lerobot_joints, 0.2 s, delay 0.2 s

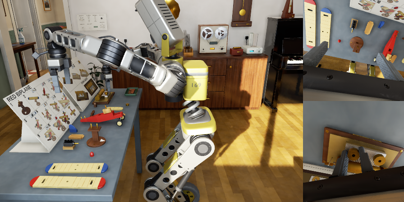R joints 99 65 -109 78 -84 79 165, 473 -446 60, 0 0 -100, -45 89 0, 25. L joints 128 30 -115 69 -59 98 -146, 511 214 305, 0 0 -100, 0 -100 0, 110. Torso joints 311. Base. Camera 98 1184 612, 4 -93 -37, -100 -3 -3
{"right_j1.pos": 98.7, "right_j2.pos": 65.3, "right_j3.pos": -109.5, "right_j4.pos": 78.4, "right_j5.pos": -84.3, "right_j6.pos": 79.2, "right_j7.pos": 165.0, "right_grip.pos": 22, "left_j1.pos": 127.7, "left_j2.pos": 30.2, "left_j3.pos": -114.6, "left_j4.pos": 68.5, "left_j5.pos": -58.9, "left_j6.pos": 98.5, "left_j7.pos": -146.5, "left_grip.pos": 100, "t1.pos": 311.3, "forward.pos": 0.0, "left.pos": 0.0, "turn_left.pos": 0.0}

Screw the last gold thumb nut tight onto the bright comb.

{"right_j1.pos": 98.6, "right_j2.pos": 65.3, "right_j3.pos": -109.5, "right_j4.pos": 78.7, "right_j5.pos": -84.3, "right_j6.pos": 79.2, "right_j7.pos": 166.1, "right_grip.pos": 36, "left_j1.pos": 127.7, "left_j2.pos": 30.2, "left_j3.pos": -114.6, "left_j4.pos": 68.5, "left_j5.pos": -58.9, "left_j6.pos": 98.5, "left_j7.pos": -146.5, "left_grip.pos": 100, "t1.pos": 311.2, "forward.pos": -0.1, "left.pos": 0.0, "turn_left.pos": 0.0}
